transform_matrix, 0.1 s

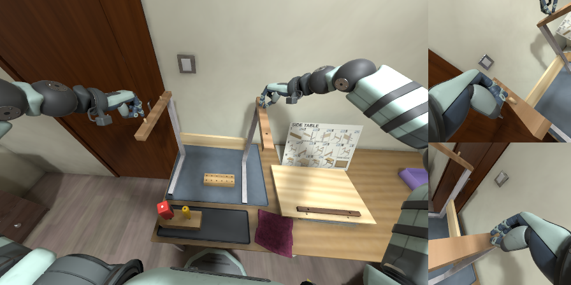R 634 -139 506, 13 25 -96, 78 57 26, 0, tips 13 33 104, 21 46 106, 5 45 105, -8 34 54. L 494 286 534, 29 -19 -94, -90 27 -33, 0, tips 18 -37 67, 15 -39 104, 5 -36 62, -8 -34 55. Base. Head 6 48. Camera 133 8 822, 67 6 -74, 10 -100 0
right matrix: -0.617 0.776 0.133 0.634 0.778 0.575 0.255 -0.139 0.121 0.261 -0.958 0.506; gripper: 0.000; thumb: 0.013 0.033 0.104; index: 0.021 0.046 0.106; middle: 0.005 0.045 0.105; ring: -0.008 0.034 0.054
left matrix: -0.321 -0.902 0.289 0.494 -0.942 0.275 -0.191 0.286 0.093 -0.334 -0.938 0.534; gripper: 0.000; thumb: 0.018 -0.037 0.067; index: 0.015 -0.039 0.104; middle: 0.005 -0.036 0.062; ring: -0.008 -0.034 0.055
base: 0.000 0.000 0.000
head: 0.097 0.835

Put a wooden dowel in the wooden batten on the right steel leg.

right matrix: -0.617 0.776 0.134 0.633 0.778 0.575 0.255 -0.139 0.121 0.261 -0.958 0.504; thumb: 0.013 0.033 0.103; index: 0.020 0.044 0.105; ring: -0.008 0.034 0.053
left matrix: -0.321 -0.902 0.289 0.494 -0.942 0.274 -0.192 0.286 0.094 -0.334 -0.938 0.534; index: 0.014 -0.040 0.105
